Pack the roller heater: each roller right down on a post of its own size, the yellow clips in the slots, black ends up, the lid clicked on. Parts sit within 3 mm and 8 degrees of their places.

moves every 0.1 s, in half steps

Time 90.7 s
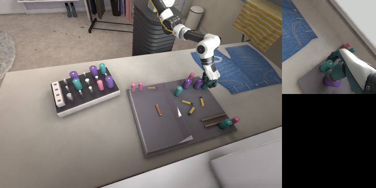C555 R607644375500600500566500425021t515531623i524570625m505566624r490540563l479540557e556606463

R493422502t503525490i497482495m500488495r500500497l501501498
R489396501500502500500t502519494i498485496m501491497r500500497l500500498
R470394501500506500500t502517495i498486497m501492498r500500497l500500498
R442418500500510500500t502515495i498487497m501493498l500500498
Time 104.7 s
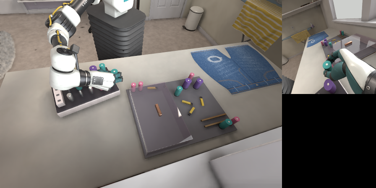C555 R471614354529557577594500465025t515527625i524567625m507568626r490543556l478542551e410585401

B491469456
R500496506 B493476465
B495483475
B497491487
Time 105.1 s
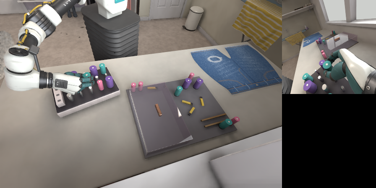C555 R445614348537557573589500455025t515527625i524567625m507568626r490543556l478542551e389585401

hold
Rt501509498m499496499l501499501
hold
hold
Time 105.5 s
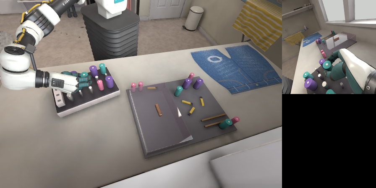C555 R444614348537558573589500454025t515527625i524567625m506568626r490543557l478541552e387585401

hold
hold
hold
hold
hold
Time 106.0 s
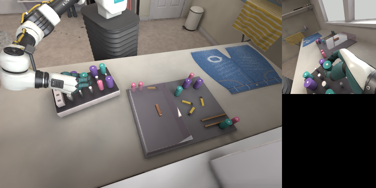C555 R444614348537557573589500454025t515527625i524567625m506568626r490543557l479541552e388586401

hold
hold
R503504505492500506500
R506512508485500511500
R508518509481500513500
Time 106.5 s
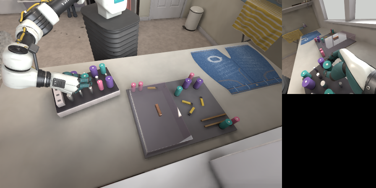C555 R444616348535563570589502455025t515527625i524567625m506568626r490543557l479541552e386585401

R506516508482500511500
R503508505488500508500
R502500504
hold
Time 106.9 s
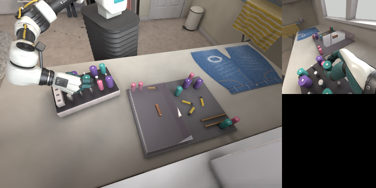C555 R445619348531569565589503454025t515527625i524567625m506568626r490543557l479541552e383582403

hold
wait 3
R500506503
R500516503
R502522504
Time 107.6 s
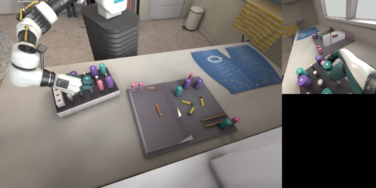C555 R445621348532569565589502454025t515527625i524567625m506568626r490543557l479541552e384583402

R500518506
R499510504
hold
hold
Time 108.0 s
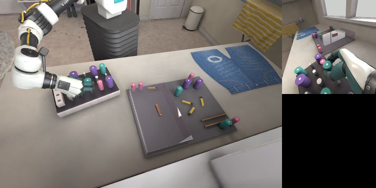C555 R445624348531569565589503454025t515527625i524567625m506568626r490543557l479541552e385585403

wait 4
R500516503
R500536503t501507498i499497499m500497499
R500548506t500502500i500499500m500499500
R500540506t500499500i500501500m500501500
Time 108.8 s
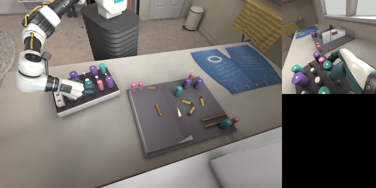C555 R445629348532569565589502454026t516527625i523567625m506569626r490543557l479541552e386589403

R499524504t500499500i500501500
Ri500501500m500501500
hold
hold
hold
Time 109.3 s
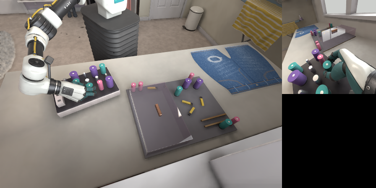C555 R445633348531569565589503454028t516525625i524568625m506570626r490543557l479541552e387591403

Ri500499500
hold
R502494504
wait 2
R500496503m500499500
hold
